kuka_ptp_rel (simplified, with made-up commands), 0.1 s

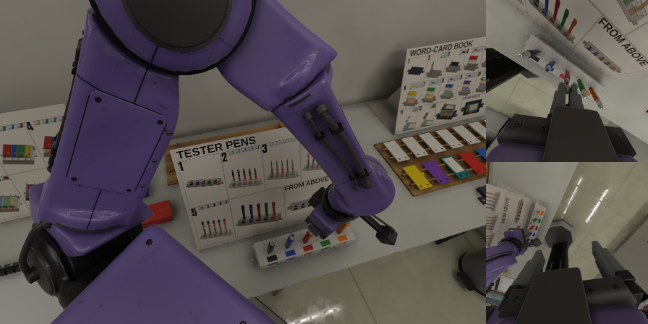R joints 170 39 42 112 -1 -108 80, 380 -188 416, 0 0 -100, 0 -100 0, 94. L joints 150 -8 40 117 -15 -46 150, 365 20 155, 2 7 -100, 97 -24 0, 11. Torso joints 764. Base. Head 36 54. Camera 109 43 670, 48 35 -81, 59 -81 0

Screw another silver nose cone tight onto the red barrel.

L: PTP_REL {A1 -0.29, A2 -0.32, A3 -0.17, A4 -0.05, A5 -0.19, A6 0.47, A7 -0.06}
L: GRIP(0.0)
